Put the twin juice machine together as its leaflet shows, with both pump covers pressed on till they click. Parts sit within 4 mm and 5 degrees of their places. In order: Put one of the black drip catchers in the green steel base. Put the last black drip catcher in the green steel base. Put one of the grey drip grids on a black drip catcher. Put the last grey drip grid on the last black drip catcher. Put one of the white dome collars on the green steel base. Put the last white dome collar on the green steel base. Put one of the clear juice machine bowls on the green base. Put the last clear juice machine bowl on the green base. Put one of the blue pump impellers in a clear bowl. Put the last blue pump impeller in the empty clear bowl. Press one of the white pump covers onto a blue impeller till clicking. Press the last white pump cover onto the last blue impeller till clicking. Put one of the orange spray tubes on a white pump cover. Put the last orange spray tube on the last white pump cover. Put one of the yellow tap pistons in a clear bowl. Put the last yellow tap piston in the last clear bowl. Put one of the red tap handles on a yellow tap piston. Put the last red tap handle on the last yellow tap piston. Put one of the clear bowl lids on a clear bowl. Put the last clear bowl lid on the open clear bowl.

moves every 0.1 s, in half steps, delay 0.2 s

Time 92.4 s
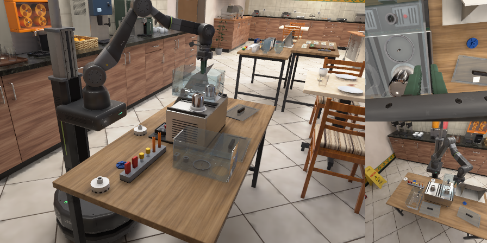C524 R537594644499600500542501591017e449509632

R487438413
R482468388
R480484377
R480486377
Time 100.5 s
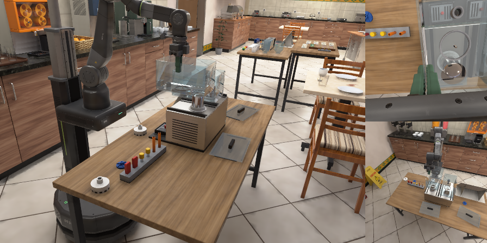C524 R501582568500600499543501590003e421494604

R497538501
R496520502
hold
R499494502
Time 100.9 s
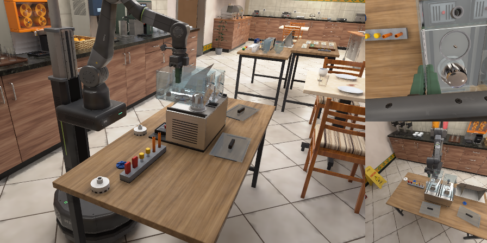C524 R501593568499600499543501590003e425495603

hold
R497494501504500498500
R497494501
R499498502
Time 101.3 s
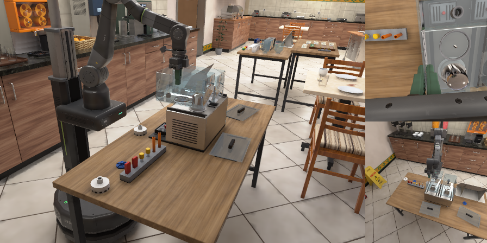C524 R501593568499600499542501591003e425495603

R499502502504502498500
R497506501
R497506501506500499500
R497506501
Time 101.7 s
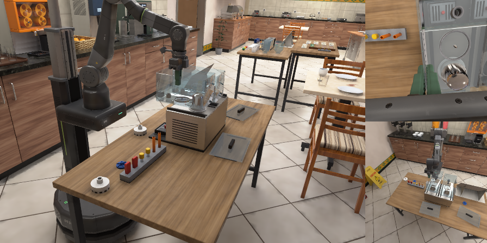C524 R501594568500600500543500590003e425495603

R499506502
R496508502
R498508503
R499506502
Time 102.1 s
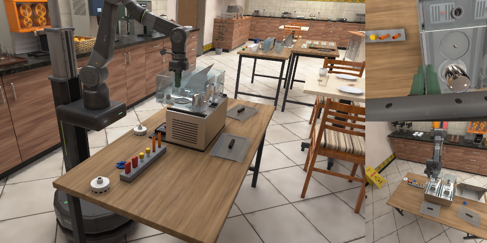C524 R501597568500600501543499590003e426496603

R499506502
R497506501
R497504501
R497502501
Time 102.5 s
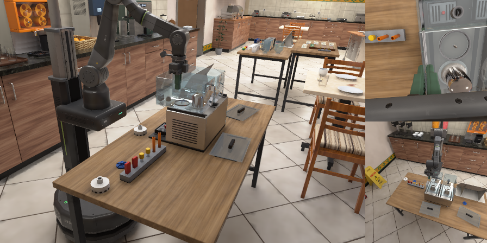C524 R501599568500600501543500590003e427496603

hold
hold
R499502502500500500513
hold
R497502501501500498500
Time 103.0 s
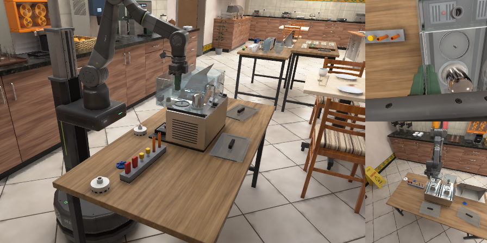C524 R501600568500600501543499590003e428496602

hold
hold
hold
hold
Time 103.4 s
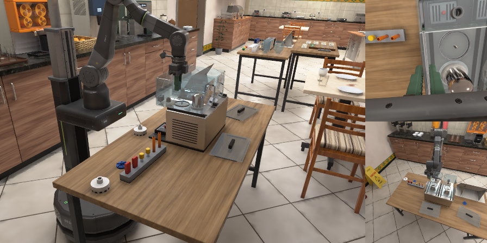C524 R501601568500600501543499590016e428496602

hold
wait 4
R498470499
R498438499
R497418501
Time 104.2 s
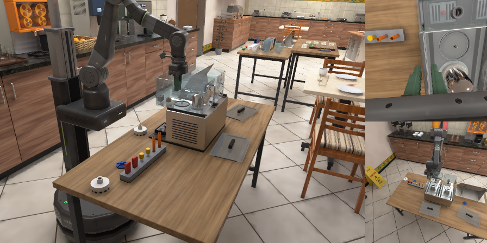C524 R501598568500600501543499590016e427496603

R497416501
R497430501
R497450501
R498474499
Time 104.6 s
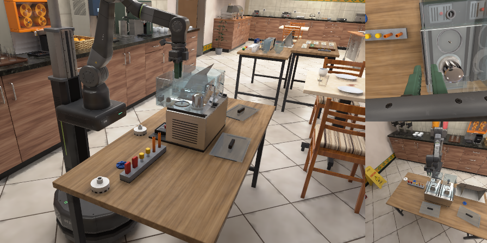C524 R501583568501600501543499590016e422494604

hold
hold
hold
hold
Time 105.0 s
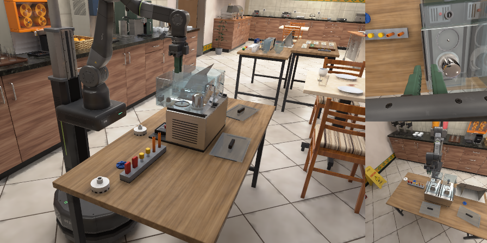C524 R501579568500600501543499590016e420493604

B501507500
B502518500
B504531500
B506542501
B507551501
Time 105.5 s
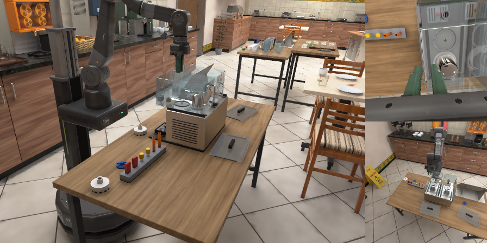C524 R504579574501600501543499590016e424493610

B507558500
B508562500
R498498503 B508563501
B508561501
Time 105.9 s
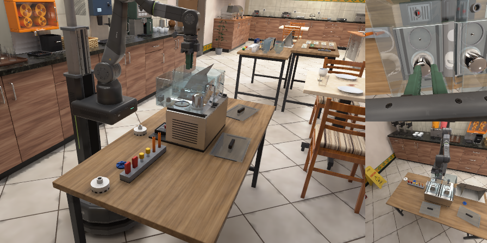C524 R518579595500600501543499590016e437493631

B507557500
B506550500
B505541500
B504530500
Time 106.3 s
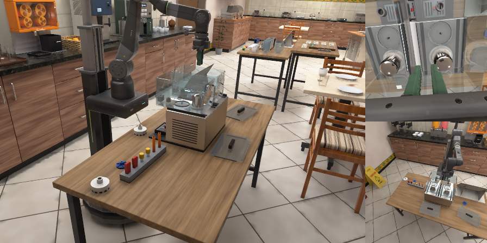C524 R532579617500600501543499590016e450493652

B503517500
hold
hold
hold
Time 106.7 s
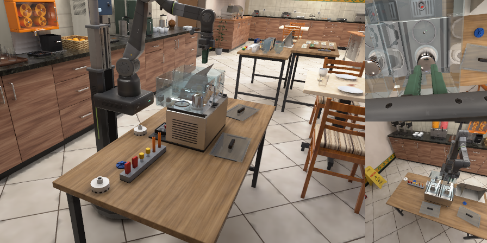C524 R536579624500600501543499590016e455493659

hold
hold
hold
hold
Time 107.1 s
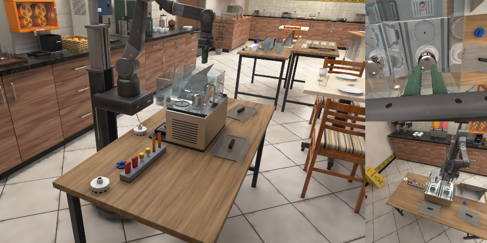C524 R536579623500600501543499590016e455493659

R513500533501504503524
R530500569503508507500
R544504598506510509500
R549510609506512509500
R548526610505512511500
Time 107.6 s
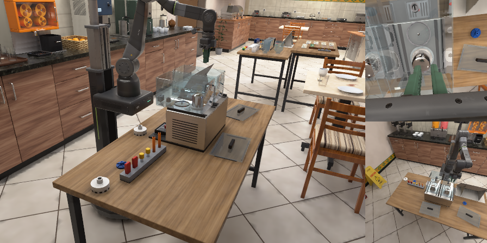C524 R539579630498600502545500589016e457494661

R546544606506512509500
R542566594507510507500
R537584584507508507500
R532598570505508506500
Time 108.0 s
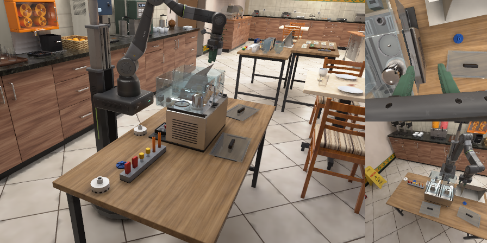C524 R550584654491599506553500585040e468498667

R526606561504506505500
R524610557505506503500
R523610555505506503500
R523608555505506503500
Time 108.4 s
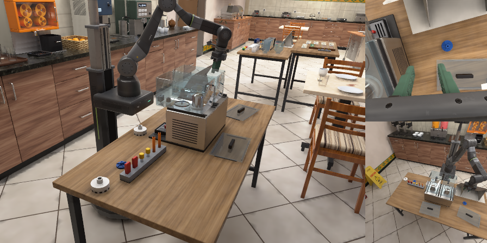C524 R558608672485598510558501581040e486509674

R523610555503506502500
R521612548503506502500
R518614541503506502500
R513616531503504502500
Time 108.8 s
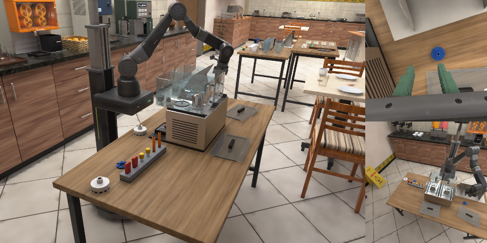C524 R564633684483598513562500579040e501522680

R507612522
R503594509
R501568503
R498534499501502498500
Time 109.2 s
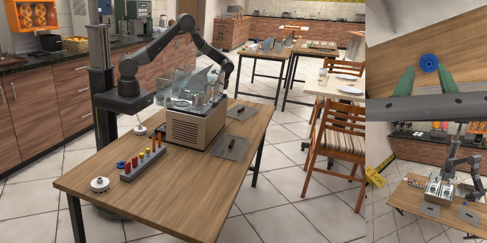C524 R567658690481597515564501577040e512537684

hold
hold
hold
hold
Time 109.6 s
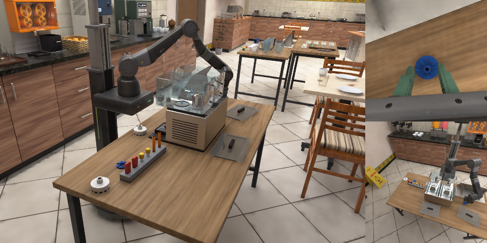C524 R567664690481597516564500577040e514540685

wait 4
R499514497
R501530498
R500534500
R497526501
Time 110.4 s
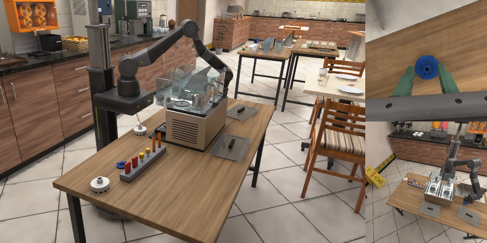C524 R567668690481597516564500577040e515542685

R498514499
R498504499
hold
R498496499500500500460
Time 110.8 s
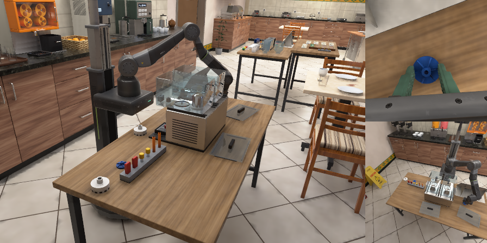C524 R567671690481597516564500577040e516545685

R498498499
hold
hold
hold
hold
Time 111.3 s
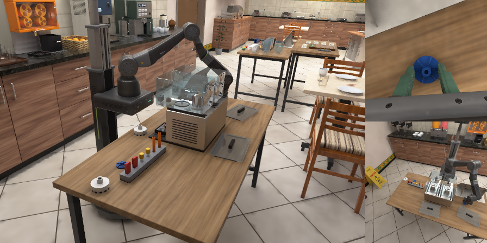C524 R567671690481597516564500577040e516545685

hold
hold
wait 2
R497462501
R498426499
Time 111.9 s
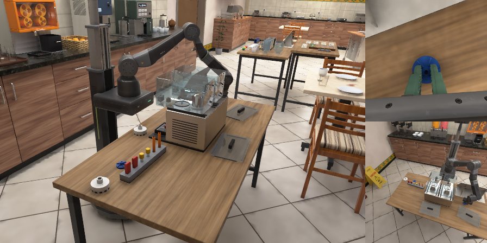C524 R567671690481597516564500577015e516545685

R495408497
R495408494500498500500
R492408490
R489406485
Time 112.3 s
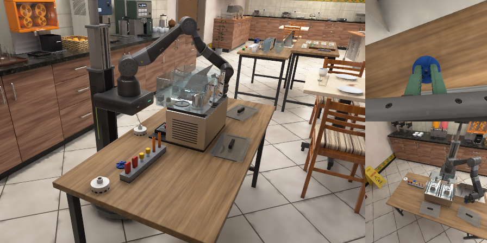C524 R567657690482597516564500577015e512536684

R483398476499498502500
R475388469499496502500
R469382460500494500500
R465382452500494500500
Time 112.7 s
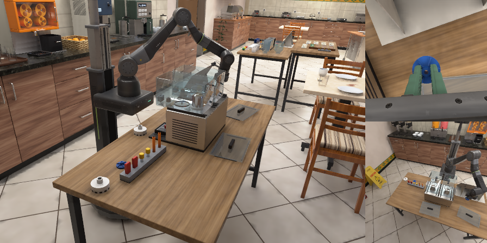C524 R564632685481597515562500578015e499521680

R461384447500494500500
R461386444500494500500
R461386444499492502500
R460388441499492502500
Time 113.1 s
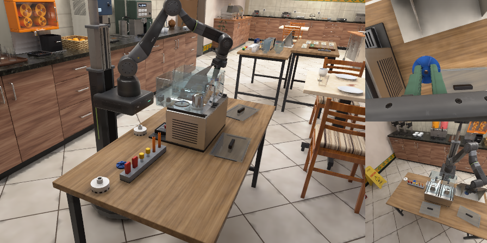C524 R556607674481597514559499581015e485508673

R455394435502492501500
R447404425502492501500
R437426411499490502500
R431450402499488502500
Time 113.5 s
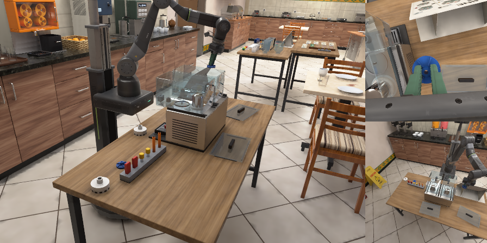C524 R548587662480597514555499584015e474501669

R427482397500488500500
R427514397499488502500
R441546413497490501500
R458574437497492501500
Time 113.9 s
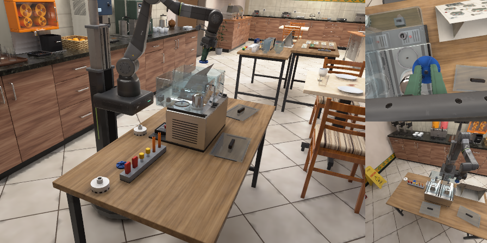C524 R532580638479597512546499589015e461495661

R474590463
R486598481500498500500
R493600493
R497596498
